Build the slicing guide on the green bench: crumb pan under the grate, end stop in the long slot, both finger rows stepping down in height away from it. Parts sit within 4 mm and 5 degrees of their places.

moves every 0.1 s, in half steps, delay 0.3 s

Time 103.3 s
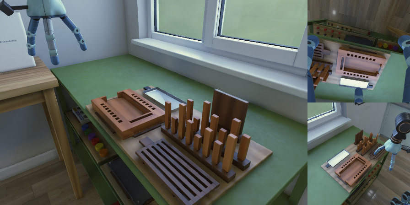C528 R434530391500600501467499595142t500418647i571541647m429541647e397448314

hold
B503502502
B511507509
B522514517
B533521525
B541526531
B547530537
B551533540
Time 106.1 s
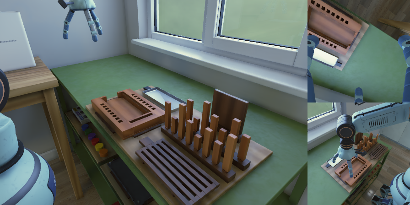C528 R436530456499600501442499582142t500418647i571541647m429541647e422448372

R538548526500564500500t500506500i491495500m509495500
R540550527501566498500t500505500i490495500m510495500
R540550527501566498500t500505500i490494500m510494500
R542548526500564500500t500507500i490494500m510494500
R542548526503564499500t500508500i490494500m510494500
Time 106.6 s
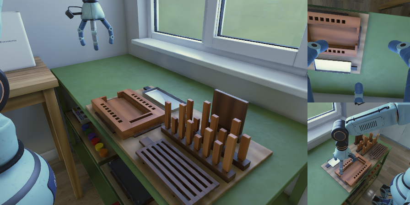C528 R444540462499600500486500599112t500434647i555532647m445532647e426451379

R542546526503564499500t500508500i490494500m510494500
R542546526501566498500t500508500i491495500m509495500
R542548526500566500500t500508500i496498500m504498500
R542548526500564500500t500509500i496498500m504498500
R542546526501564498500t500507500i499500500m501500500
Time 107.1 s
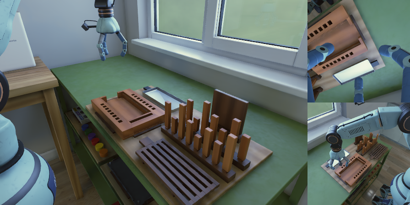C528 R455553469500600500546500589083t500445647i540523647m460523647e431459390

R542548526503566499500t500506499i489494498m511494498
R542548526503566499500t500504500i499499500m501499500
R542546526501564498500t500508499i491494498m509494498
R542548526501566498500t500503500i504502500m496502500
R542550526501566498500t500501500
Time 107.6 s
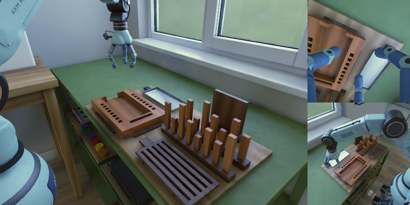C528 R467567476499600500590500544063t500456646i532519646m468519646e438470400

R542548526501564498500i505503501m495503501
R542548526503564499500
R540548525503564499500
R540548525501564498500
R540548525501564498500
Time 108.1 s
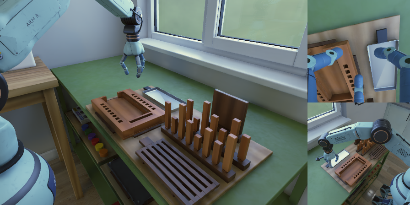C528 R479580483500600500599500483064t500460646i535520646m465520646e445484409

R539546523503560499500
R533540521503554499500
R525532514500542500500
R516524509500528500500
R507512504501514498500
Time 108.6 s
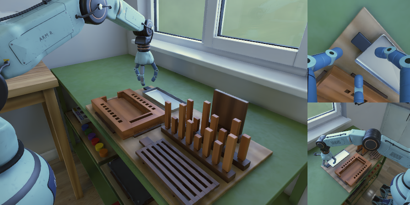C528 R490593490500600500572500430065t500460646i535520647m465520647e452503416

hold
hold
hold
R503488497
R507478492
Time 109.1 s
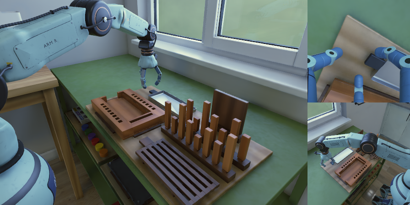C528 R493597492500600500558500418065t500460646i535520647m465520647e454512418

R513484479502500501500
R518496470
R513510477
R508520488
hold
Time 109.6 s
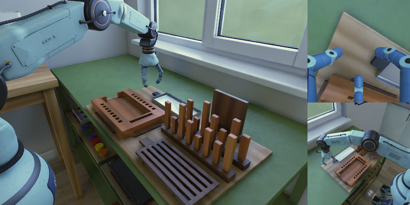C528 R495594489500600501558501419065t500460646i535520647m465520647e454507416

R501504498
R500500500
hold
R500498500
R503488497
R507476490
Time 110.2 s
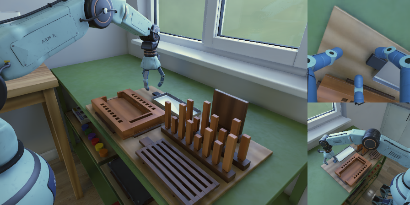C528 R496597486500600501558501419065t500460646i535520647m465520647e456506414

R519472472499502502500
R528476456
R531498453
R529520461500502500500
R518528474
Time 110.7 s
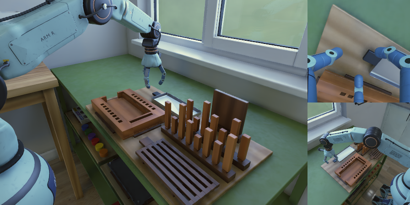C528 R498593483500600501558501418065t500460646i535520647m465520647e456502412

R508524488
R504514495
hold
R500500500
hold
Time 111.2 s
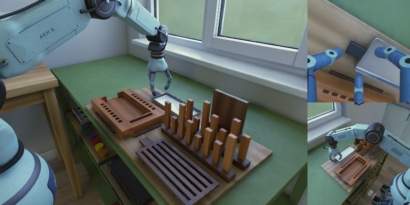C528 R504596475499600501557501418065t500460646i535520647m465520647e460499408

R500502500
R502514501
R502526501500498500500
R501532503
R499530502
R500524500
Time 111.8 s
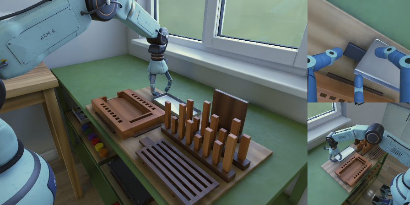C528 R505599474499600501557501418065t500460646i535520647m465520647e460500409

R500520500
hold
R498512499t500510500i497498500m507496500
Ri492495500m508495500
Rt500505499i492495499m507495499
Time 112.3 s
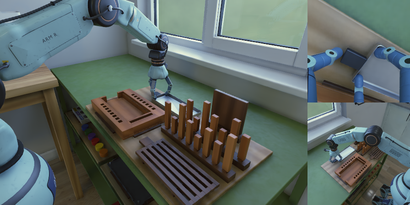C528 R505604475500600501557501418063t500460646i534520646m466520646e461504410

Rt500512495i482489494m517490494
Rt500522491i474484488m526484488
Rt500524491i475484488m525484488
Rt500527490i483483491m517482491
Rt500525491i486484492m514484492
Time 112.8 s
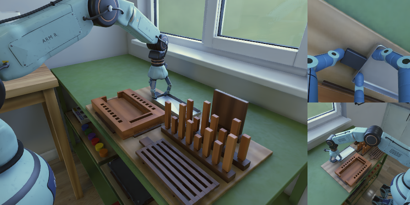C528 R505605475500600501557501418049t500464646i526517644m475517644e461504410

hold
hold
Ri491484493m509484493
R500498500t500524492i493485494m507485494
R500488500i494485495m506485495
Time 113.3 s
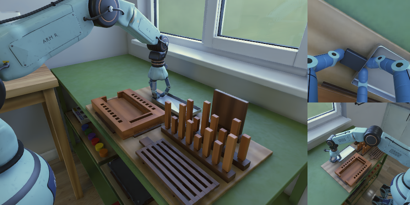C528 R505605475499600501557501418035t500464646i512517641m489517641e461504410

R495474503499500497500t500523493i495485495m505485495
R487458507499500496500t500522493m504485495
R474450511499500496500t500521493i496486495m503486495
R458446514498500493500t500521494i497487496m502486496
R441454507498498493500t500520494i498487497
R426470494498498493500i497489496m503489496
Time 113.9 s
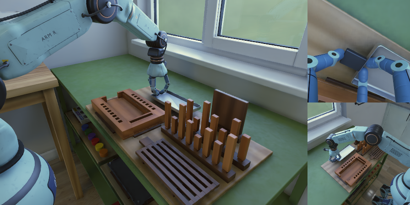C528 R504600475501600501557500418034t500464646i511516641m489516642e460500409

R415486482498500493500t500520494i497489497m503489497
R409496476500500494500
R406500473500498494500
R406500473498498493500t500519495i498489497
R410502474498498493500m502490497
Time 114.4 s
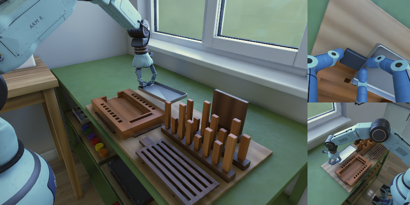C528 R487591475507600501558497418035t500463646i512516642m488516642e449485407

R413504475498500493500t500518495i499490497
R423504478498500493500i499490498m501490498
R435504480t500517495i500491498m500491498
R454504486499500497500
R469506491499500497500
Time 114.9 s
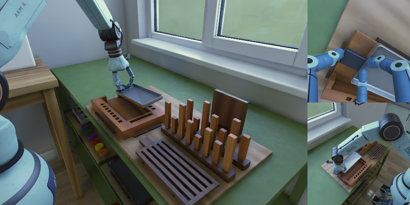C528 R462591468514599501558493419035t500463646i512516642m488516642e436473404

R482506497t500516495i501491498m500491498
R492502498
hold
Rt500517495i499490498m501490497
Rt500518495i498490497m502490497
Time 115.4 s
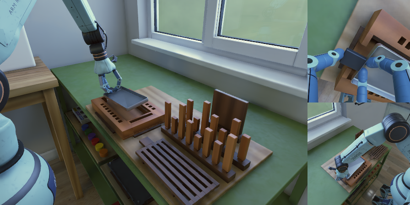C528 R450593464517599501558491419036t500463646i512516642m488516642e430470403

R502504501
R504512499500498500500
R503516499
R501520498
R496518499
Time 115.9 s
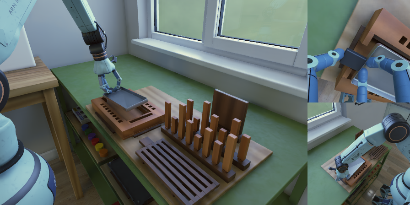C528 R450593464516599501558491419035t500463646i512516642m488516642e430470403

R490512499
R489510501497500503500
R495514503493502508500
R501520503493502515500
R503520503495502517500
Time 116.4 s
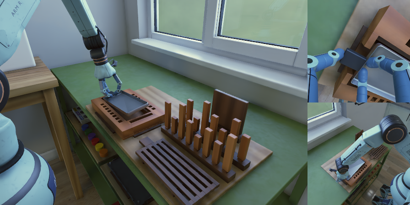C528 R450598464516599501559491420035t500464646i512516642m488516642e431472405

R504514501499500516500
R504506501505500512500
R504502499508500509500t500516495i499490498m500490498
R504500499506500506500
R503498499505500504500
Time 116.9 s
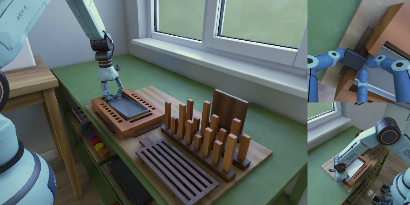C528 R449602465503600497559496419036t500464646i513517642m489517642e435477408

hold
Rt500518495i498490498m502490498
hold
hold
R502500501500500500500t500509498i499495499m501495499
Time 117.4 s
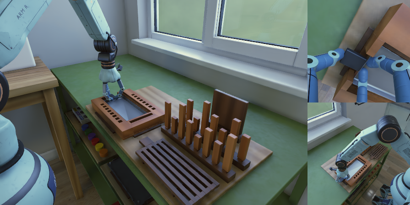C528 R450602465498600503559504419036t500464646i512517642m488517642e437476406

Rt500500499i500500499m500500499
R500500500t500498500i502501500m498501500
Rt500496500i504502500m496502500
Rt500494500i514504502m486505502
Rt500494500i519504504m481504503
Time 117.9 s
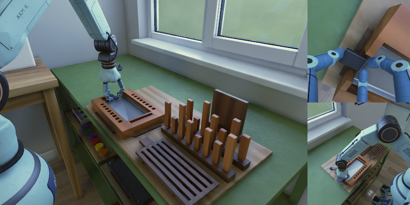C528 R450603465498600504559504419038t500462646i512518642m488517642e437476406

Rt500499500i516501504m484501503
Rt500504500i510502503m487500503
Ri508500502m490500502
Ri509500502m491500502
Ri509500502m492501502
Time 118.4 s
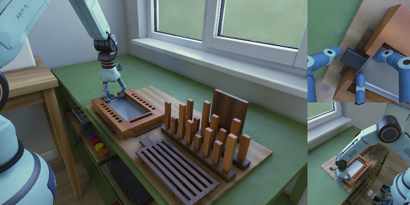C528 R450602465498600503559504419059t500457646i528520645m471520645e437475406

Ri508500502m493501502
hold
R500502500m494501502
R498496499i506501501
R499480497
R501462498
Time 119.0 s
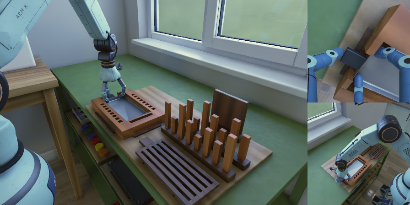C528 R450602465498600503559503419062t500461646i534519647m466519646e437475406

R507458485t500488500i511506499m487507499
R514468462t500476500i517512499m483512498
R523478440t500467500i525517499m475516498
R531480420t500470500i522515500m478515499
R535482408498500499500t500483500i516510499m484510499
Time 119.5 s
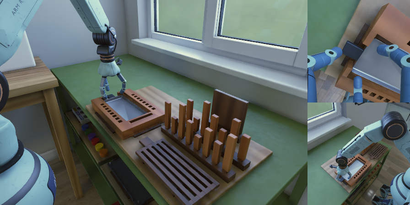C528 R451594462498600503559504419079t500455647i543522647m456523648e436471402

R537482407t500493500
R537484407t500495499
R538484403t500496499
R538486403t500499500
R537488407496500499500
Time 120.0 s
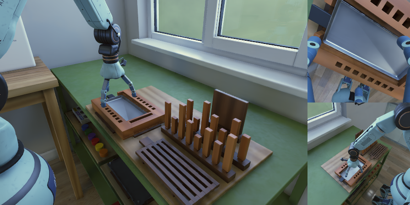C528 R460589439499600504559504419142t500421647i569540647m430540646e438460388

R542494410
R547502414
R553510416
R558514415
R558516415
